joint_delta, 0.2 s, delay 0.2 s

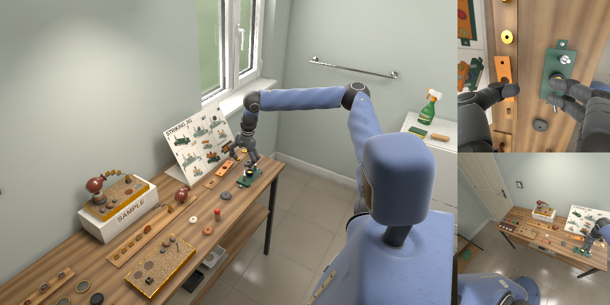R joints 121 65 -121 105 -79 7 -53, 730 -521 87, 13 1 -99, -99 -1 -13, 47, tips 0 -36 159, 15 34 161, -15 34 161. Torso joints 566. Base. Camera 120 515 995, 45 -68 -58, -83 -55 0

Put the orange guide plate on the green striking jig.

R445409490389536527443502t500499500i500501500m500501500 T498 B500500500
